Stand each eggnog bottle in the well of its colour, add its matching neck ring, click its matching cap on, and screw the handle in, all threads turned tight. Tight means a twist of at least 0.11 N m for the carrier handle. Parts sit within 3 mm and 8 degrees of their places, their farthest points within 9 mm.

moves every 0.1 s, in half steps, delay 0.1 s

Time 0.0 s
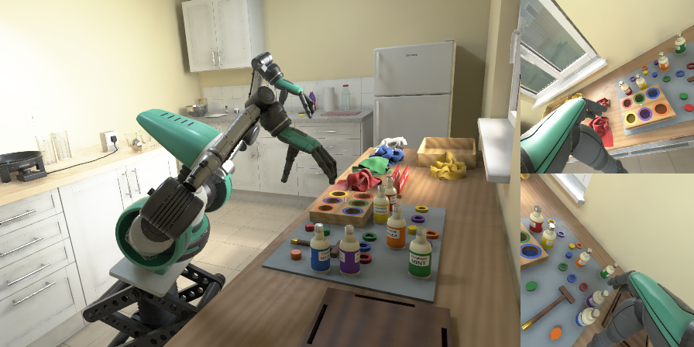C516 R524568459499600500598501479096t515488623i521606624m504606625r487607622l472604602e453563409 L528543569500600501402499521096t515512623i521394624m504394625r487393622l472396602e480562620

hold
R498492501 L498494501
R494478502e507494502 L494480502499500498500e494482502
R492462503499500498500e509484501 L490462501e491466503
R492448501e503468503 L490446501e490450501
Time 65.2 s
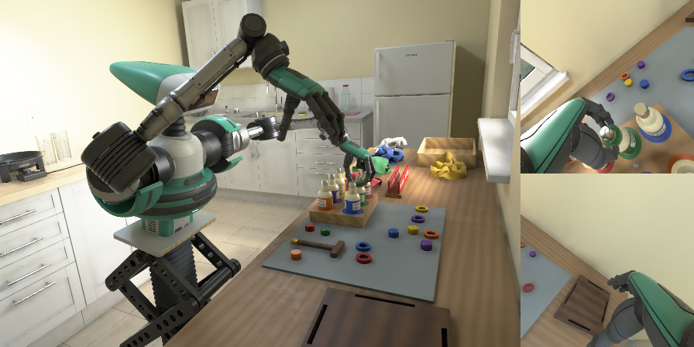C516 R521534418499600500588501453096t515488623i521606624m504606625r487607622l472604602e438533395 L575598535500600500412500547032t515478624i524431626m506430625r490457556l478458551e502559614

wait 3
L500500500t501489498i499506498m500505498
L500498500t500496500i500502500m500502500
Lt500501500i500499500m500499500
Lt500501500i500498500m500498500
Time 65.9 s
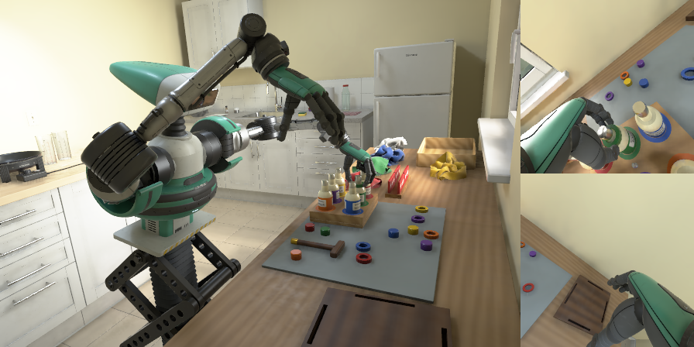C516 R521534417499600500588501453096t515488623i521606624m504606625r487607622l472604602e438533395 L575599535500600500412500547036t514481624i524430626m506429625r490457556l478458551e502559614

Lt500501500i500498500m500498500
Lt500502500i500497500m500498500
L500498500t500505500i500494500m500494500r500501501l500501501
L500492500i500494500r501503503l501502504
L500474500t501501500r500502506l500501503
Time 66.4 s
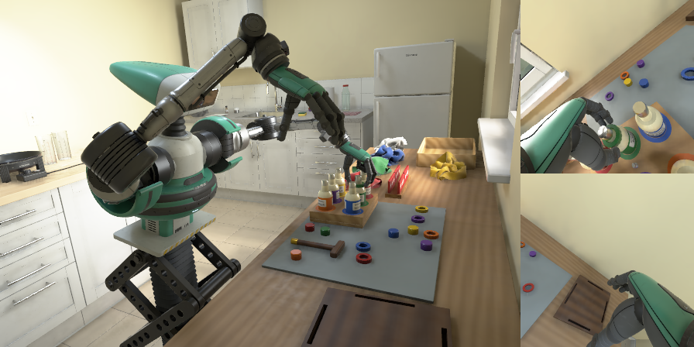C516 R521534417499600500588501453096t515488623i521606624m504606625r487607622l472604602e438533395 L576598535500600500412500547045t514484624i524424626m506424625r490459557l478459552e502559614

L505454496i499498500r500501504l501502505
L525434486r500500503l500500503
L548430474r500500502l500500503e552484460
L574456461r500500502l500500502e563484443
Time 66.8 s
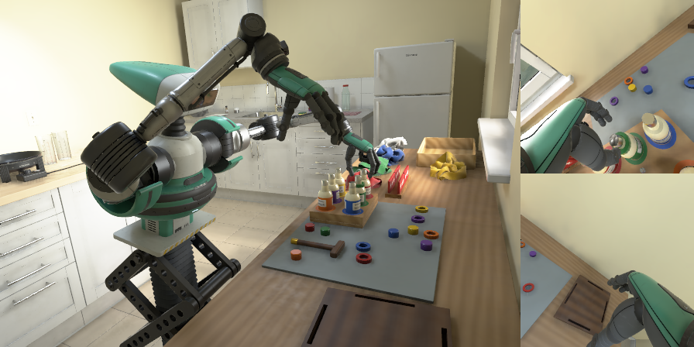C516 R521534418499600500588501453096t515488623i521606624m504606625r487607622l472604602e438533395 L580587532500600499412500547046t515483624i523422626m506423625r490460562l478460557e508557610

L590488454r500500502e565484434
L597518449r500500502
L599526449r500500502l501500501
L593538450r500500502
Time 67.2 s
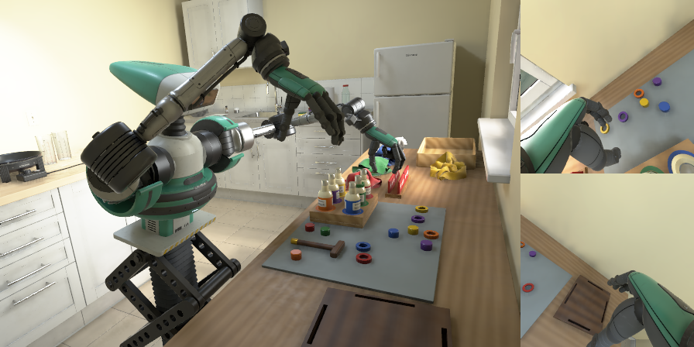C516 R521534417499600500588501453096t515488623i521606624m504606625r487607622l472604602e438533395 L601588521499600500412499547046t515483624i523422626m506423625r490460565l478460559e521555595

L590546454
L579564459l500501501
L565584468
L542600480e515528461
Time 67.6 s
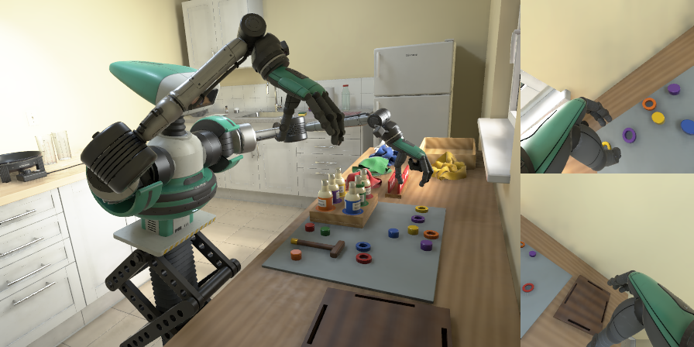C516 R521534417499600500588501453096t515488623i521606624m504606625r487607622l472604602e438533395 L616602513499600500412499548046t515483624i523422626m506423625r490460566l478461560e529558580

L522606491e506530481
L508592499e502528493
L502570499
L500536500
